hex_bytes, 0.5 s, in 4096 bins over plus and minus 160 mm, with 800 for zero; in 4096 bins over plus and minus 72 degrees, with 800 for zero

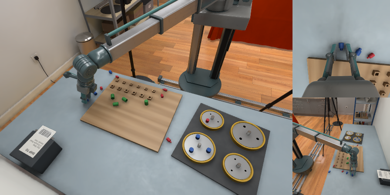R -343 608 547, -33 94 11, 30 0 95, 25. Base. Camera 633, -5 75 66, 100 7 0

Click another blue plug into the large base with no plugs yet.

7F07FE833800800800FFF800800800
